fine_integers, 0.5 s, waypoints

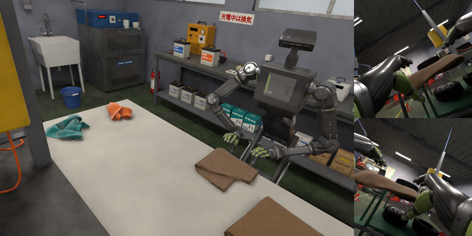R 413 -71 796, 89 25 -37, 38 0 92, 96, tips 15 -12 123, 21 104 125, 4 106 126, -13 107 122, -28 105 102. L 418 71 799, 90 -23 -37, -37 1 -93, 96, tips 15 12 123, 21 -106 124, 4 -106 126, -13 -107 122, -27 -101 104. Base. Camera 1442 400 1549, -66 -58 -47, -69 72 8
41263,-7060,79580,14024,16739,12228,9600,1462,-1199,12288,2147,10415,12478,380,10616,12556,-1298,10670,12154,-2809,10455,10211,41781,7105,79949,-14022,16493,-12017,9600,1505,1198,12308,2108,-10595,12413,353,-10632,12565,-1280,-10665,12166,-2722,-10131,10384,0,0,0

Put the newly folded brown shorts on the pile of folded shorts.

49879,-6841,80051,14036,16597,12235,9582,1462,-1236,12341,2147,10569,12456,384,10576,12549,-1292,10666,12158,-2799,10474,10218,50400,7148,80056,-14025,16496,-12013,9600,1559,1233,12248,2098,-10516,12408,358,-10627,12570,-1274,-10661,12169,-2793,-10453,10171,-3,1,2
